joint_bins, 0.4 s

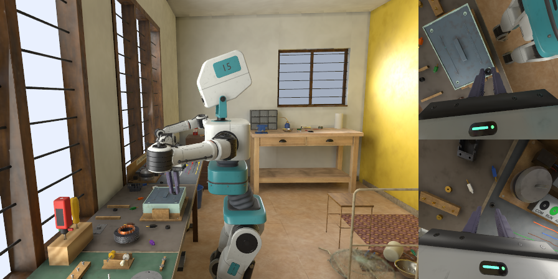R joints 108 62 -119 90 99 -77 5, 480 -404 83, 0 0 -100, 33 -94 0, 40. L joints 90 49 -86 136 97 -81 -17, 293 110 135, -5 -20 -98, -97 24 0, 20. Torso joints 367. Base. Camera 43 1364 576, 6 -99 -15, -100 -6 -2

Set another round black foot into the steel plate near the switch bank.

121 127 128 118 128 132 128 80 128 128 128 128 127 128 128 2 128 128 128 128
